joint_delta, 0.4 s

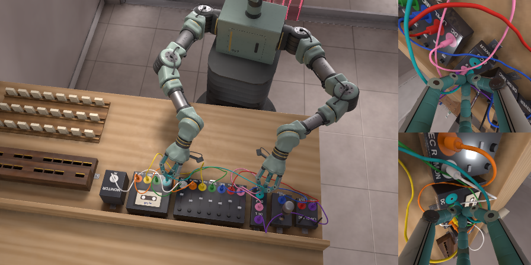R joints 104 11 -114 60 94 -76 97, 766 -140 112, 62 -22 -76, 71 -26 65, 5, tips 0 -16 147, 7 -1 143, -8 0 143. L joints 104 41 -107 88 88 -59 63, 701 235 98, 64 -12 -76, -75 13 -65, 3, tips 0 14 146, 7 -1 142, -7 -1 142. Torso joints 227. Base. Camera 1310 137 1511, -48 -13 -87, -29 96 1

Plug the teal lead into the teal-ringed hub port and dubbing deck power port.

R500504500503500501498497t500500500i487498493m511499494 L500498500501498499504497t500500501i489501494m511501494 B500500500
